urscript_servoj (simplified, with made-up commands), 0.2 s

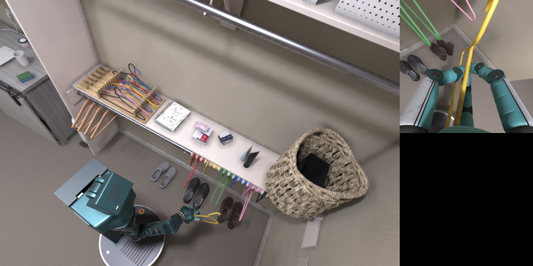R joints -34 -2 140 43 -85 94, 369 293 890, 60 47 -65, 53 -84 -12, 3, tips 0 -5 150, 9 5 155, -11 6 154. Torso joints 567. Base. Camera 382 -73 2320, -21 51 -83, 82 56 14
servoj([-0.5907, -0.0276, 2.4453, 0.7498, -1.4893, 1.6424])
rq_move(251)
set_thumb([0.000, -0.005, 0.150])
set_index([0.009, 0.005, 0.155])
set_middle([-0.011, 0.006, 0.154])
set_torso([0.567])
set_base([0.000, 0.000, 0.0000])

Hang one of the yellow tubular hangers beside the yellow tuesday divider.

servoj([-0.5897, -0.0273, 2.4444, 0.7508, -1.4892, 1.6416])
rq_move(254)
set_thumb([0.000, -0.004, 0.150])
set_index([0.009, 0.005, 0.154])
set_base([0.013, 0.000, 0.0015])
